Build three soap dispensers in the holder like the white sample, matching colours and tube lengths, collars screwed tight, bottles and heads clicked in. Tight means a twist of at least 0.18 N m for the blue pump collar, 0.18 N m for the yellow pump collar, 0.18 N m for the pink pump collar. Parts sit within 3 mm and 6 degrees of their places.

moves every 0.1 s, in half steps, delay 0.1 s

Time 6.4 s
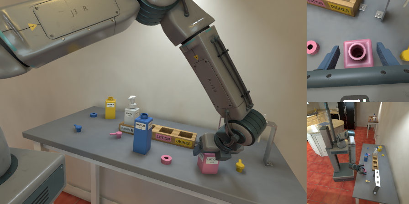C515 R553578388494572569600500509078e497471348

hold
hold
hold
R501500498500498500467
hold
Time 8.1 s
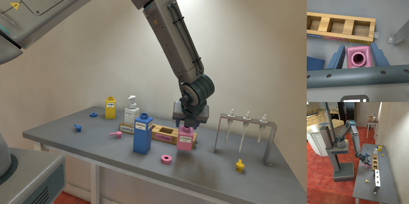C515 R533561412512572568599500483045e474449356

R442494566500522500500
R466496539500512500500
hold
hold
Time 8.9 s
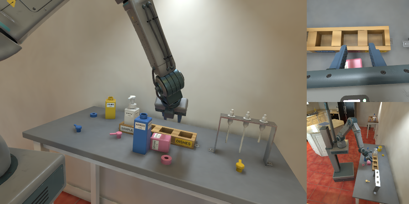C515 R525560421519572566596500473045e467447360

R489440501500504500500
R459438487500506500500
R429456471500506500500
R412472450501506498500
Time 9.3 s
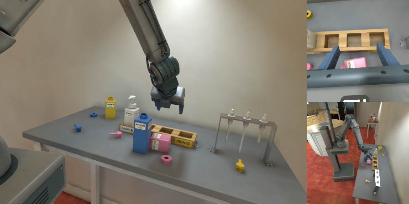C515 R516549418521572566595500469078e457437353

R407482433501506498500
R416490432500506500500
R428496439500506500500
R446506456
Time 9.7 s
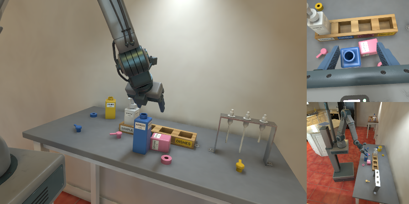C515 R497546403526571565593499464078e445429343

R464512471499502502500
R483512486
hold
R500500500500500500500
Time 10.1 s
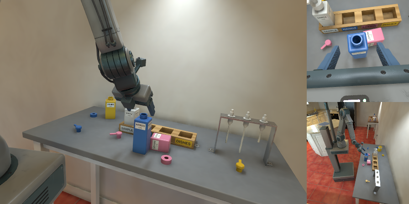C515 R494548400526572565593500463078e443428342

hold
R502502501
R503518513500496500500
R508534525500492500500
R511542534500492500500
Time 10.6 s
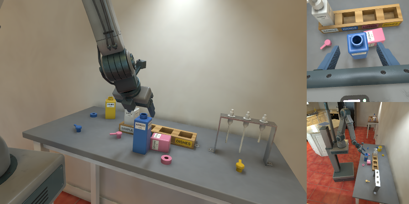C515 R494551403524572566594500466078e446430347

R511544534500494500500
R509544530
R510540529
R508530522
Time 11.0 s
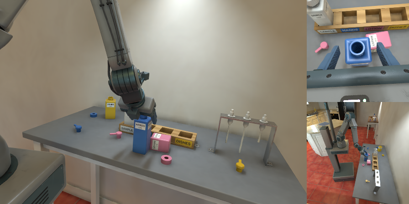C515 R497561410522572566595500469078e452438358

R504520514
R501510506
hold
hold
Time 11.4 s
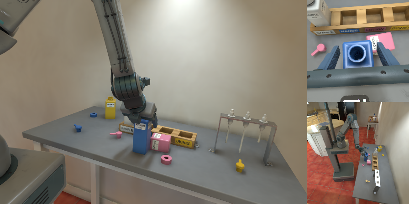C515 R497564412522572566595500469078e454440361

R500498500500500500467
hold
hold
hold
R500496500
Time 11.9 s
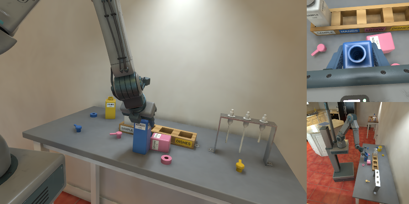C515 R497563412522572566595500469053e453440361

R500470500
R500440500
R501412498
R502402507
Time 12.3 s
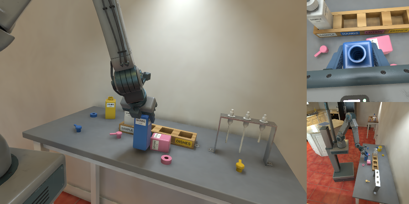C515 R497555412522572566595500469053e448433351

R502430545
R502470584500504500500
R502500599
R501510588500504500500
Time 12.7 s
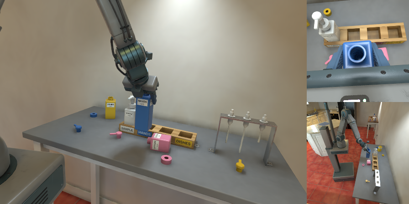C515 R497543424523572566594500467053e445431351

R501516562501504498500
R500522541
R499516520
R502504504
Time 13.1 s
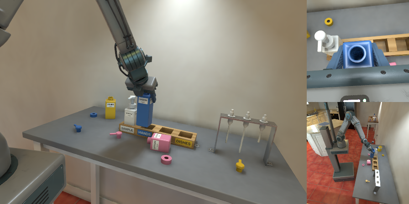C515 R497547437524572565594500465053e445436359

hold
hold
R506500521
R514502540
